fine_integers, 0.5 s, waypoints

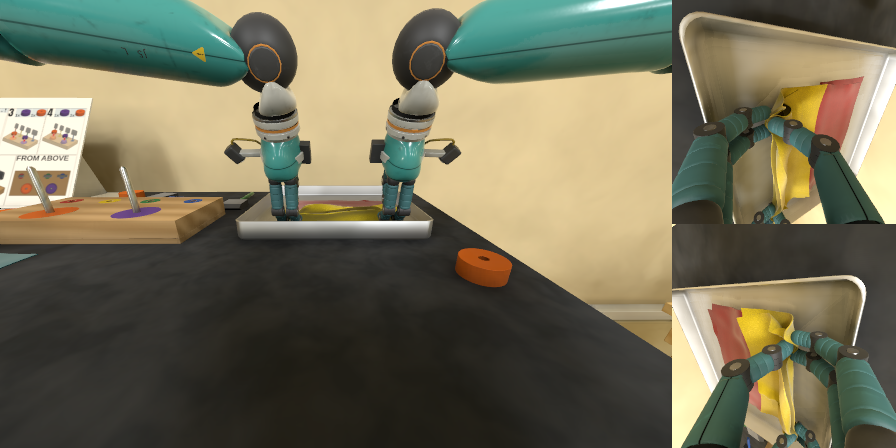R 596 -96 39, 48 1 -88, -88 -1 -48, 0, tips 0 1 143, 12 15 144, -12 13 146. L 601 81 38, 47 1 -88, 88 -2 47, 0, tips 0 -9 140, 12 -22 145, -12 -21 145. Base. Head 0 20. Camera 192 0 155, 94 0 -34, 0 -100 0
59643,-9581,3944,-19494,19300,-4856,0,0,143,14303,1151,1526,14387,-1152,1305,14576,60056,8114,3814,19670,19344,4990,0,0,-885,14036,1151,-2191,14521,-1152,-2136,14492,0,0,0,6,3502

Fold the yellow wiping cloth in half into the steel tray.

59658,-9577,3857,-19495,19297,-4857,2758,0,-2234,14563,1151,2071,14694,-1152,2119,14638,60142,8137,3768,19669,19344,4993,3804,0,5114,14858,1151,-1319,14500,-1152,-1425,14470,-10,-3,5,7,3504
